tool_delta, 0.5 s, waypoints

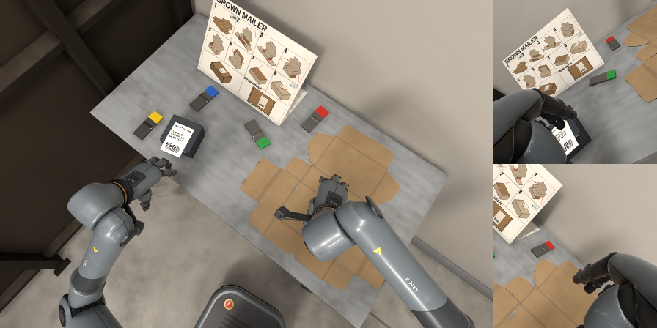R 186 720 139, 0 100 0, 49 0 87, 96, tips 17 -13 122, 29 106 123, 6 107 125, -18 107 121. L -227 767 184, 0 100 0, -49 0 -87, 96, tips 17 13 122, 29 -106 123, 6 -107 125, -18 -107 121. Base. Camera 1827, 1 95 31, 100 -1 0

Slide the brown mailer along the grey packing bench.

R499500500 L599350521533501511500 B500500501
